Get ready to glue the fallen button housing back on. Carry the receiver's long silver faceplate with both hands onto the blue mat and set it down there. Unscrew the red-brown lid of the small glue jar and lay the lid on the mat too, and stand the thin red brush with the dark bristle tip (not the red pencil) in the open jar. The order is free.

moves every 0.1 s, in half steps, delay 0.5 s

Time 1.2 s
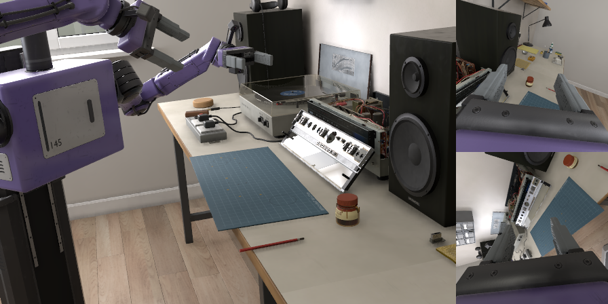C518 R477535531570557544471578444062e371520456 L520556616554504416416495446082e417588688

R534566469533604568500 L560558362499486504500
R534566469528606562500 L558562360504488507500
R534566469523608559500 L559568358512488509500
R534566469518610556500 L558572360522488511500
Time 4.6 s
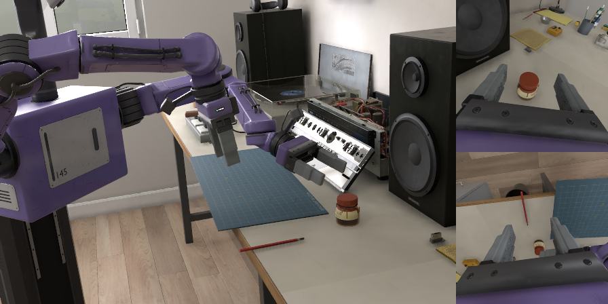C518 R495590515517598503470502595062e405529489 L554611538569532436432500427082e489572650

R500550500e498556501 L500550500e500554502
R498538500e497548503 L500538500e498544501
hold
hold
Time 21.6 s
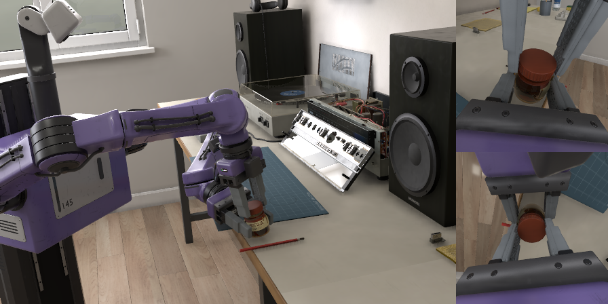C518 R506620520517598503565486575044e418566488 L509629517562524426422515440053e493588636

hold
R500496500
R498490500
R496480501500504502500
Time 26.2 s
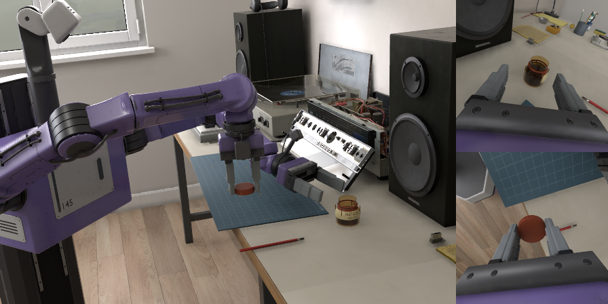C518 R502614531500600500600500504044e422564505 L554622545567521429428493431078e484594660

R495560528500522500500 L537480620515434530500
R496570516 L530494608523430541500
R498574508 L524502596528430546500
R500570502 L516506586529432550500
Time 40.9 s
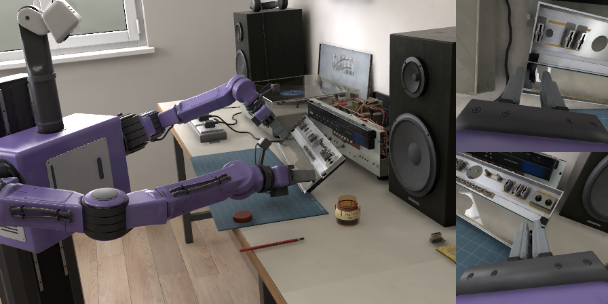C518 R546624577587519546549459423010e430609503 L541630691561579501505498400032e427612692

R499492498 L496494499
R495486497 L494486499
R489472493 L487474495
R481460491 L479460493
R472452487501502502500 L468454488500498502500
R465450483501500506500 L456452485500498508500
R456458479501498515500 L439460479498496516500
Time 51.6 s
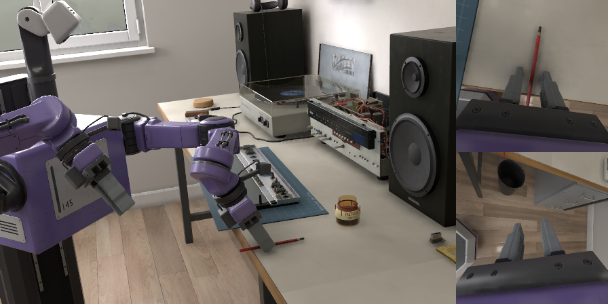C518 R446599484558579480539451422032e343568451 L511636510545588511524500403032e488596587

hold
hold
L500492500
L500482502
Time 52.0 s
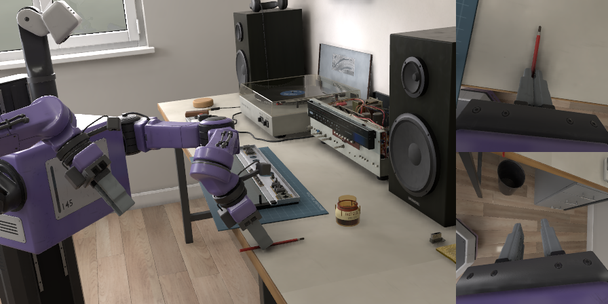C518 R446599484558579480539451422032e343568451 L511636510545588511524500403005e488596587

L501466506504506501500
L503452515512514503500
L510442529523528506500
L514436543537544509500
L523436557548558514500
L529438567558570516500
L539438571563576519500
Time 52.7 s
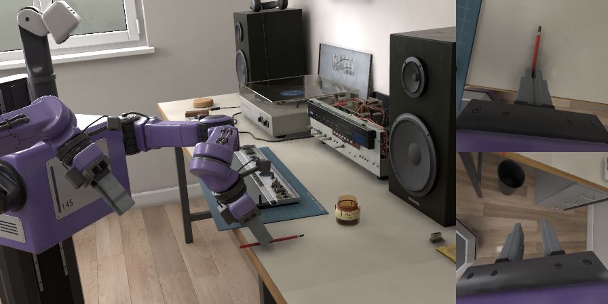C518 R446599484558579480539451422032e343568451 L511634510545588511523501403005e488594587

L544440572565578520500
L551440570567580520500
L556438565568580518500
L562438560568582518500
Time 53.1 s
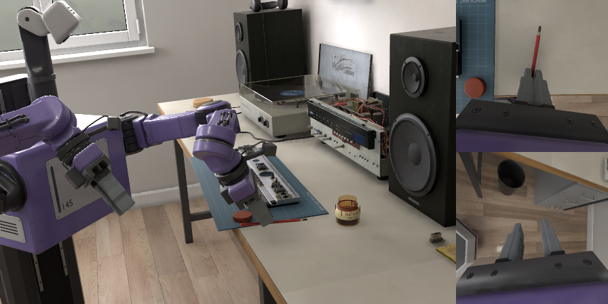C518 R446599484558579480539451422032e343568451 L514624516545588518500520402005e488586590

L567440553568582518500
L571442546567582520500e483460510
L575446539567582520500e486468507
L575448530568582518500e489476504
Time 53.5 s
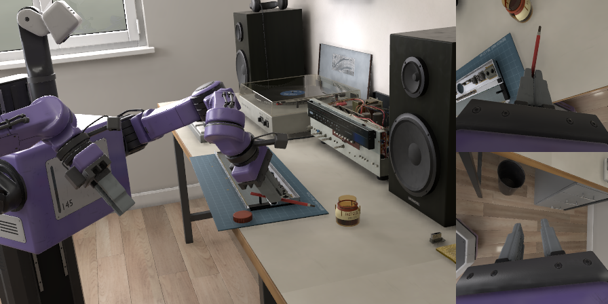C518 R446599484558579480539451422032e343568451 L520615527546584529459548422005e486574594

L577452523568582518500
L577458514568582518500
L579462507568582518500
L577470498568582518500
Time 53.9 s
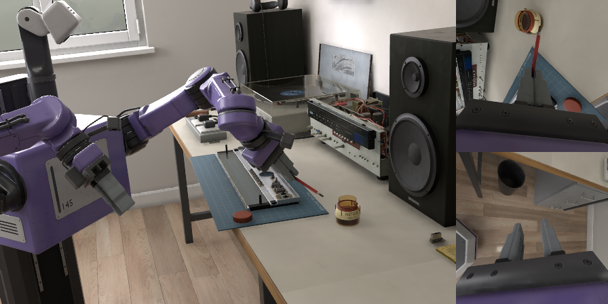C518 R446599484558579480539451422032e343568451 L531607535552577536430563467005e483566597

L574476491568582518500
L572482484568582518500
L569490479566580518500
L561498476562576517500
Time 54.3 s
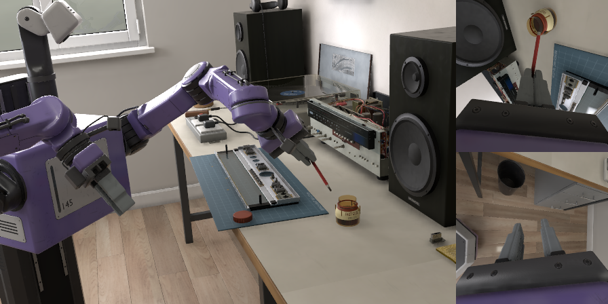C518 R446599484558579480539451422032e343568451 L542600538561570538421557521005e481563597

L551504475556570515500
L538506478544556513500
L527504484531540507500
L514502491519524505500
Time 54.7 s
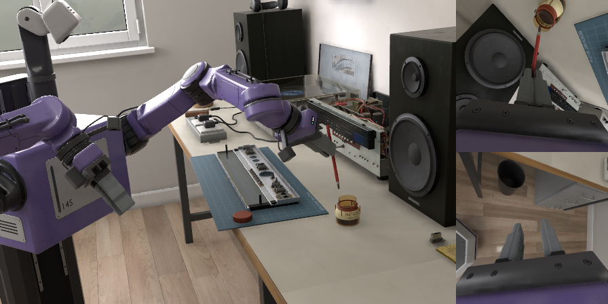C518 R446599484558579480539451422032e343568451 L554596537570563534436534569005e481563595

L507502496
hold
hold
hold
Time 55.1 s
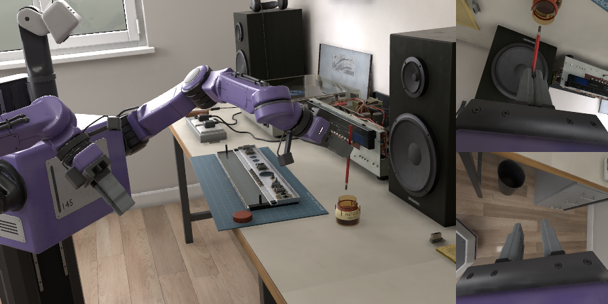C518 R446599484558579480539451422032e343568451 L561596534575561527461508592005e481565594

hold
L500504500
L500510500
L500520500500500502500
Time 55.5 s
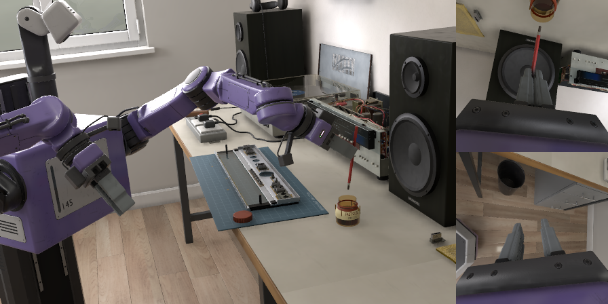C518 R446599484558579480539451422032e343568451 L563597533576560524470500596005e482565594

L502530500497500505500
L501542502496500509500
L503552503495500513500
L505558503494500515500
L506562501496500518500
L506558501494500517500
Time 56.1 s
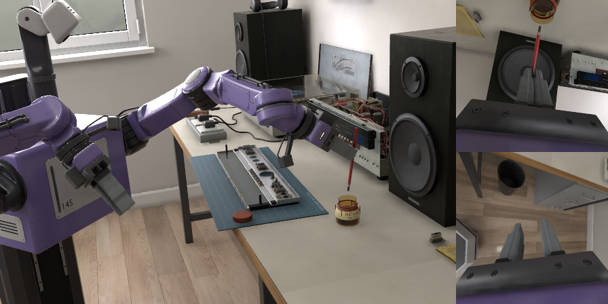C518 R446599484558579480539451422032e343568451 L563598533576560524470500596005e482566594

L504552501496500516500
L502540500495500511500
L500532500498500508500
L500520500499500506500
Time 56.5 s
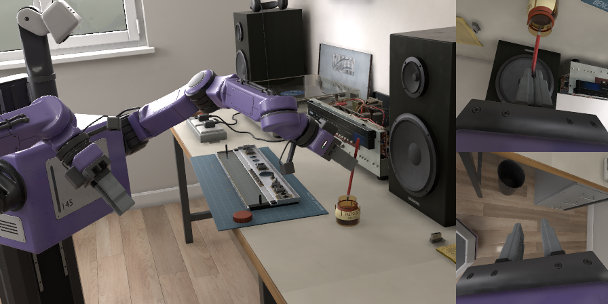C518 R446599484558579480539451422032e343568451 L563605533573565522470500596005e484568595

L500512500
hold
hold
hold
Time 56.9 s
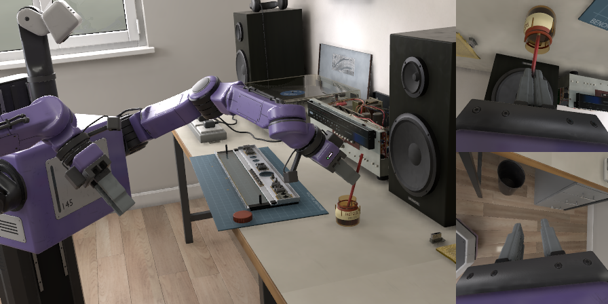C518 R446599484558579480539451422032e343568451 L564613533567571521470500596005e485572594

hold
hold
L500500502500500500535
hold
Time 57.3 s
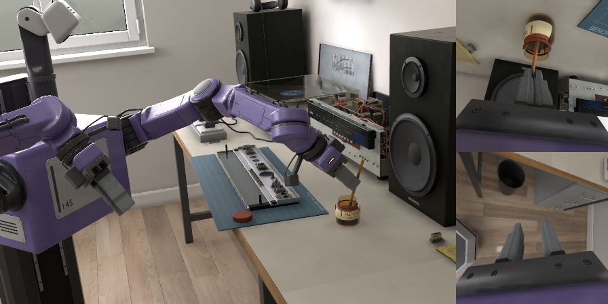C518 R446599484558579480539451422032e343568451 L564616533565573520470500596005e486573594

hold
hold
L500500500
hold
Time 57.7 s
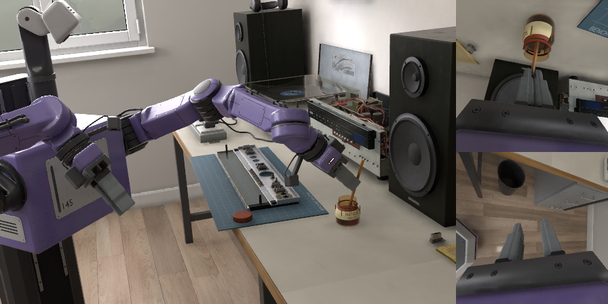C518 R446599484558579480539451422032e343568451 L564616533565573520470500596005e486573594

hold
hold
hold
L496498499
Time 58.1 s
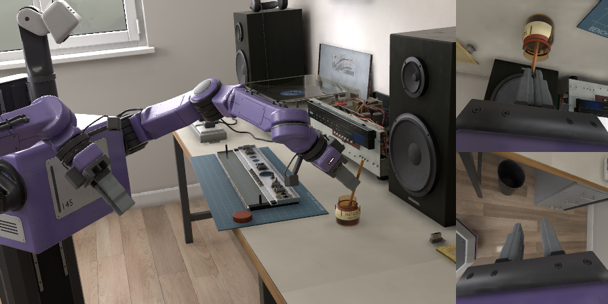C518 R446599484558579480539451422032e343568451 L564616533565573520470500596005e486573595

L490494498
L479486493
L467478490500500500530
L448468484
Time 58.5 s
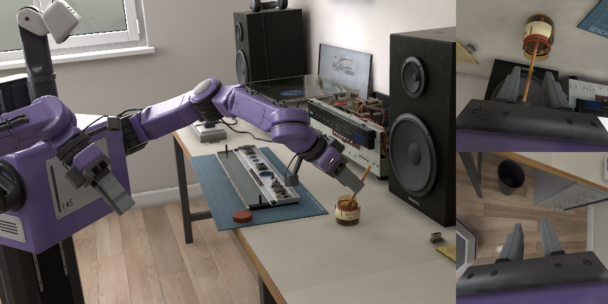C518 R446599484558579480539451422032e343568451 L564616533565573520470500596040e486573594

L429458479
L412452473
L398446469
L397446467e474458498
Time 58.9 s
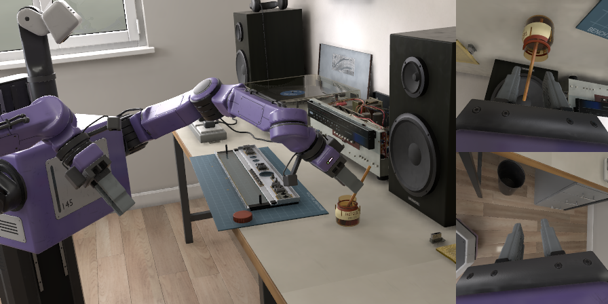C518 R446599484558579480539451422032e343568451 L563615533565573520470500595040e486573595

L402450470
L420458475
L441470482
L462480489
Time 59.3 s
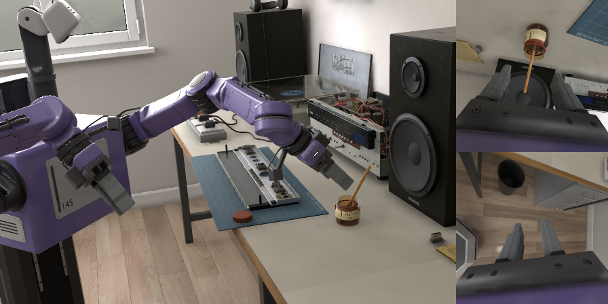C518 R446599484558579480539451422032e343568451 L556611530565573520470500596070e484568595

hold
hold
hold
hold
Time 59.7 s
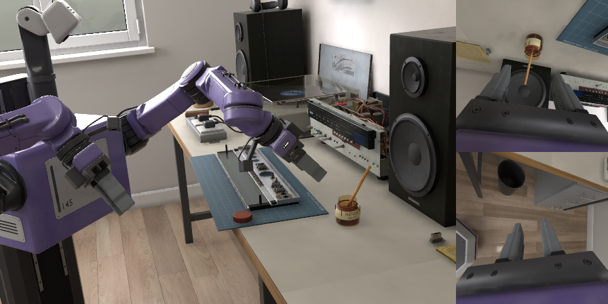C518 R446599484558579480539451422032e343568451 L539602525565573520471500596070e480561595

hold
hold
hold
hold
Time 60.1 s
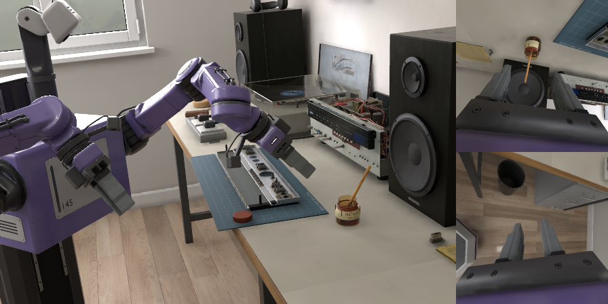C518 R446599484558579480539451422032e343568451 L534600524565573520470500596070e478559594

hold
hold
hold
hold
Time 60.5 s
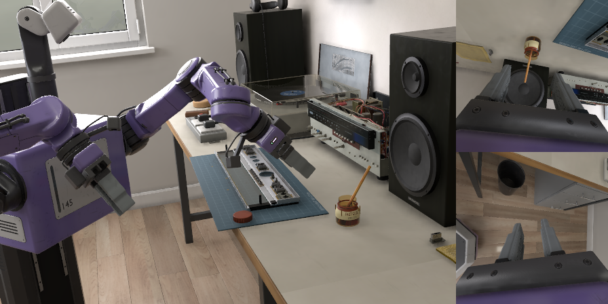C518 R446599484558579480539451422032e343568451 L534600524565573520470500596070e478559594

hold
hold
hold
hold
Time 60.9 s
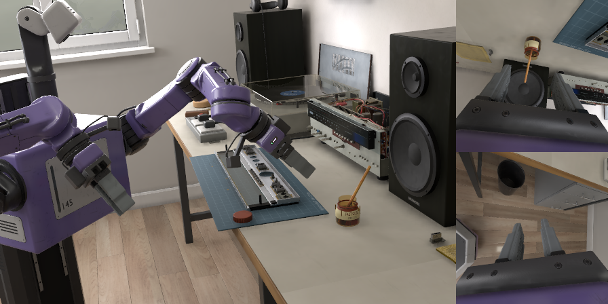C518 R446599484558579480539451422032e343568451 L534600524565573520470500596070e478559594

hold
hold
hold
hold
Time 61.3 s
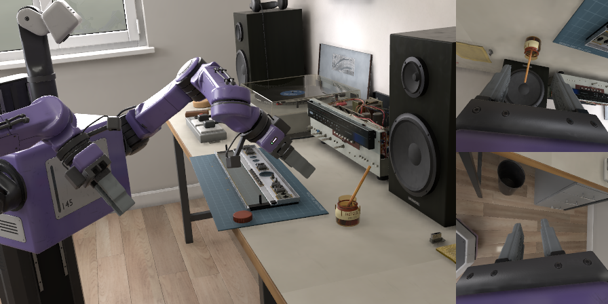C518 R446599484558579480539451422032e343568451 L534600524565573520470500596070e478559594

hold
hold
hold
hold
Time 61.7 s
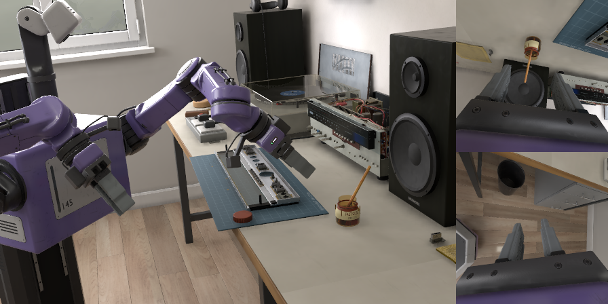C518 R446599484558579480539451422032e343568451 L534600524565573520470500596070e478559594

done
